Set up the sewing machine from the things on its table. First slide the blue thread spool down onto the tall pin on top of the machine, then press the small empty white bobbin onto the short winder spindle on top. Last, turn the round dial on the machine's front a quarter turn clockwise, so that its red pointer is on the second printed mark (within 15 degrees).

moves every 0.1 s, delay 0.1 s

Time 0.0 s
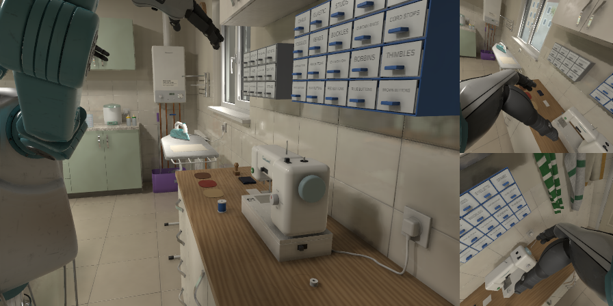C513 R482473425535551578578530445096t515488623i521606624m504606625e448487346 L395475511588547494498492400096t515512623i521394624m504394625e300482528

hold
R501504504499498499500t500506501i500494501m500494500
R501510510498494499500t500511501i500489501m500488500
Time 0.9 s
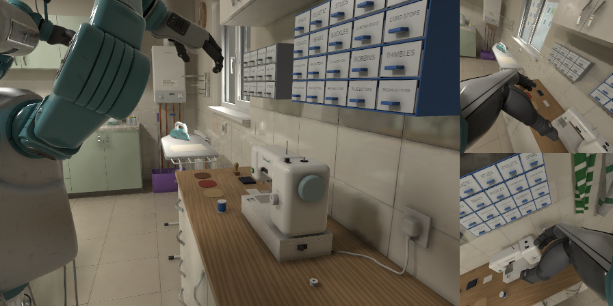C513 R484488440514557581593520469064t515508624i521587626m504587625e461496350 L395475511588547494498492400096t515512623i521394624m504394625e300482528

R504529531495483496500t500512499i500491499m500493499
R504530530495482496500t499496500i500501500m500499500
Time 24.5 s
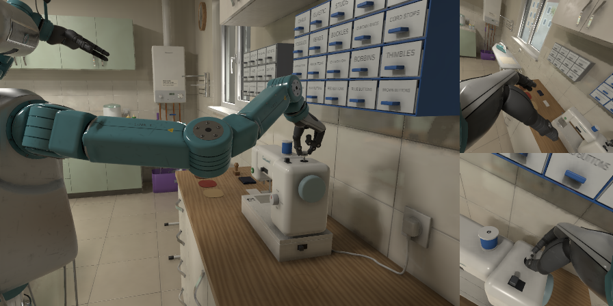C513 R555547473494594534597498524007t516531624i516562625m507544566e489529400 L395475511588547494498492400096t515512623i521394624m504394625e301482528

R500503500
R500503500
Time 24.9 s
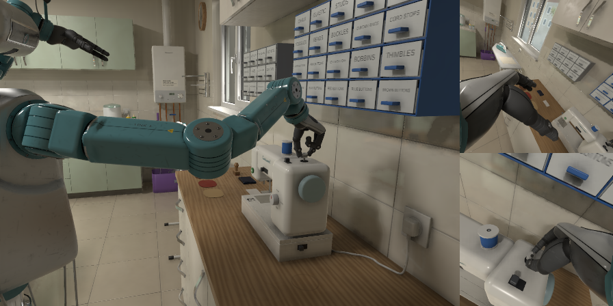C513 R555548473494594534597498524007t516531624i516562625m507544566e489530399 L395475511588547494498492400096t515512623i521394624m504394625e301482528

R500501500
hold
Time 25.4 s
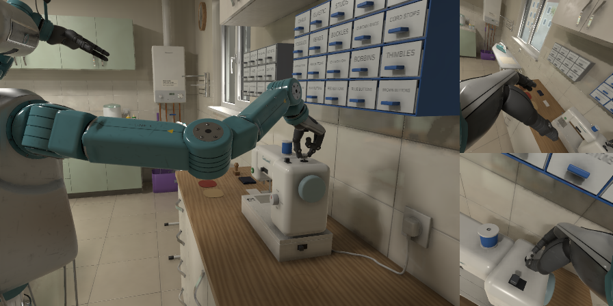C513 R555549473494594534597498524007t516531624i516562625m507544566e489530399 L395475511588547494498492400096t515512623i521394624m504394625e301482528

R500505500
R499504500
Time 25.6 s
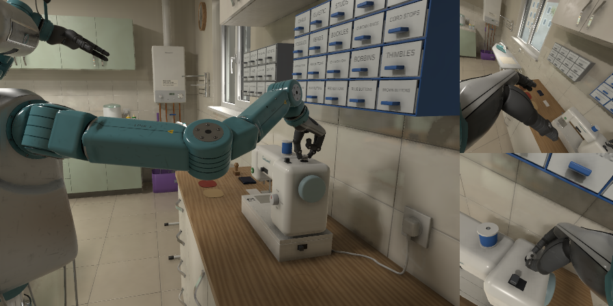C513 R555550473494594534597498524007t516531624i516562625m507544566e489530399 L395475511588547494498492400096t515512623i521394624m504394625e301482528

R500504500
R500504500
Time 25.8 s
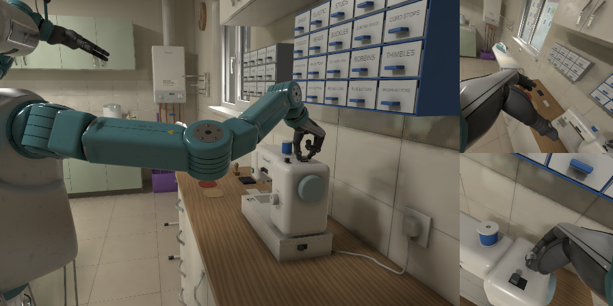C513 R555551473494594534597498524007t516531624i516562625m507544566e489531399 L395475511588547494498492400096t515512623i521394624m504394625e301482528

R500503500
Rt500504499
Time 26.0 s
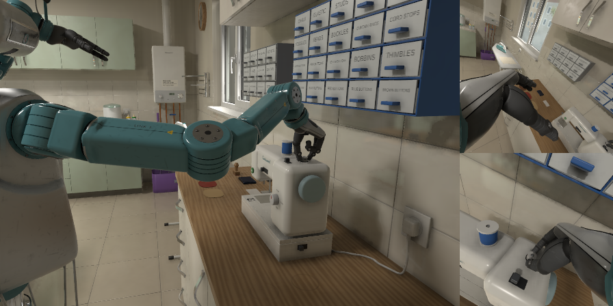C513 R555551473494594534597498524007t516531624i516562625m507544566e489531398 L395474511588547494498492400096t515512623i521394624m504394625e301482528

Rt500505499i500495499
R500502500t500506499i500494499m500500499
Rt500505499i500495499
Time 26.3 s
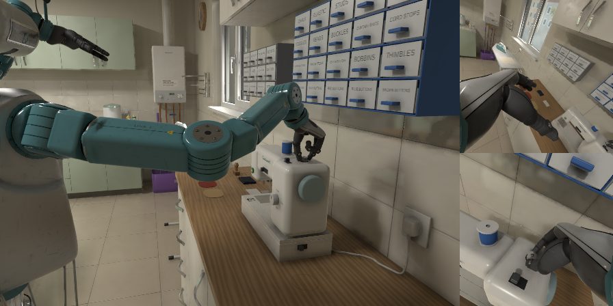C513 R555551473494594534597498524006t516531624i516562625m507544566e489531398 L395475511588547494498492400096t515512623i521394624m504394625e301482528

Rt500501500i500498500
R500501500t500499500i501501500m500500501
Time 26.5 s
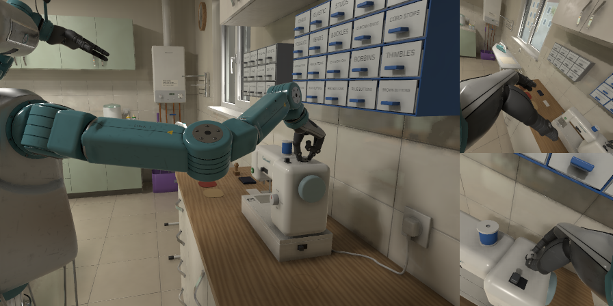C513 R555551473494594534597498524006t516532624i515562625m507544566e489531398 L395475511588547494498492400096t515512623i521394624m504394625e301482528

R500500500t500498500i501501500
Rt500498500i501502500
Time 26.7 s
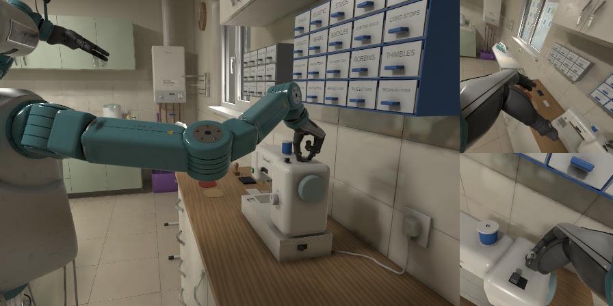C513 R555551473494594534597498524007t516531624i516563625m507544566e489531398 L395475511588547494498492400096t515512623i521394624m504394625e301482528

R500498500t500497500i500503500
R500496500t500493500i500506500m500500501
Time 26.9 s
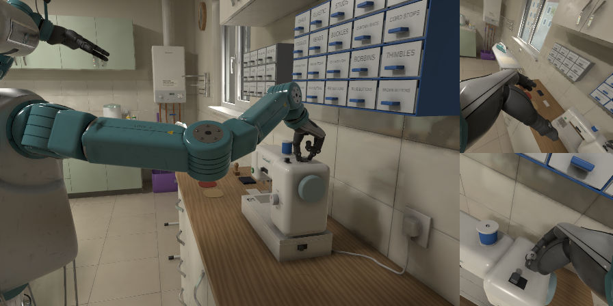C513 R555551473494594534597498524009t516530624i516564625m507544566e489531398 L396475511588547494498492400096t515512623i521394624m504394625e301482528

R499488500t499488500i499512500m500500504
R498479500500499500500t499488500i499511500m500500506
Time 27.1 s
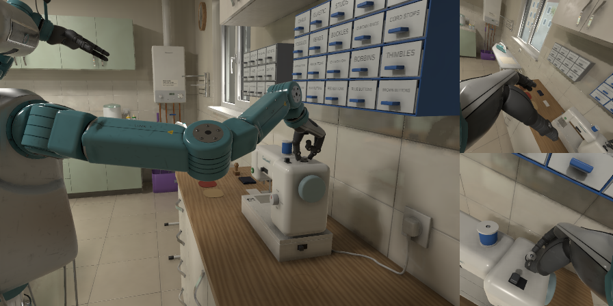C513 R555550473494594534597498524013t516527624i516567625m507544567e489531399 L395475511588547494498492400096t515512623i521394624m504394625e301482528

R492476499498496498500i499508500
R486480497496492495500m500500503
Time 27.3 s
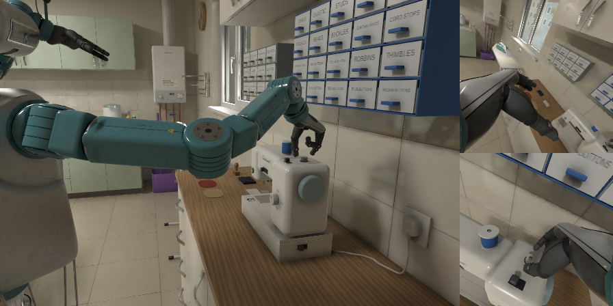C513 R555546473494594534597498525025t515519624i516575625m507544570e489529400 L396475511588547494498492400096t515512623i521394624m504394625e301482528

R481488496494489493500m500500502
R479494496493487492500
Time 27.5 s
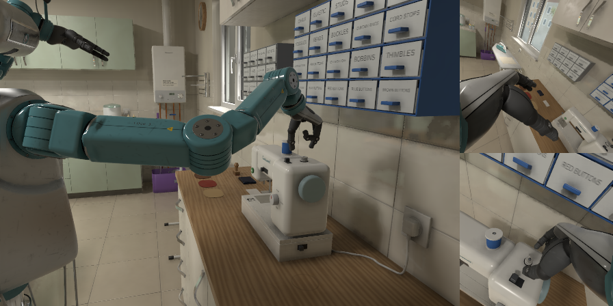C513 R552542473495595531595495530030t515516624i515578625m507544573e489528398 L395475511588547494498492400096t515512623i521394624m504394625e301482528

R478498496493485492500
R477499496493485492500
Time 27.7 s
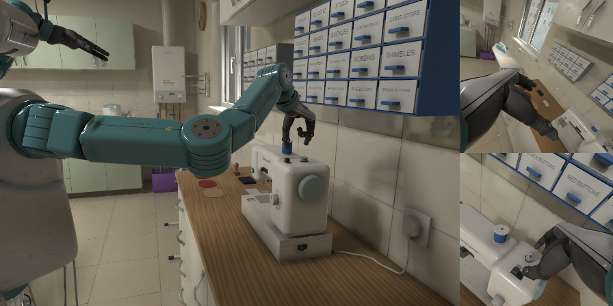C513 R547540471499597525592491539031t515515624i515578625m507544574e489528395 L395475511588547494498492400096t515512623i521394624m504394625e301482528

R475500495492485492500
R475500495492485492500
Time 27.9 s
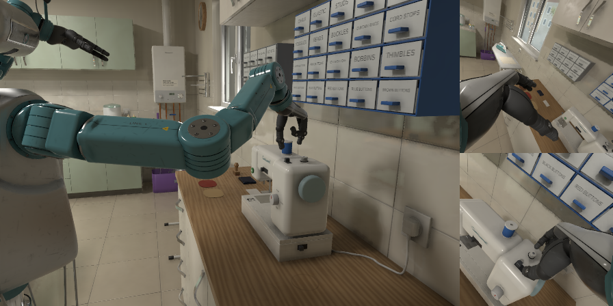C513 R543540470502598520586488550031t515515624i515578625m507544574e489527391 L395475511588547494498491400096t515512623i521394624m504394625e301482528

R476500496493485492500
R477500496493485492500
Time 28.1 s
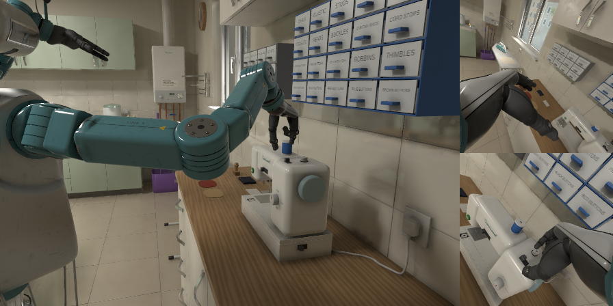C513 R537540469507599515579486560031t515515624i515578625m507544574e488527387 L395475511588547494498492400096t515512623i521394624m504394625e301482528

R478502495493485492500
R478503496493486492500
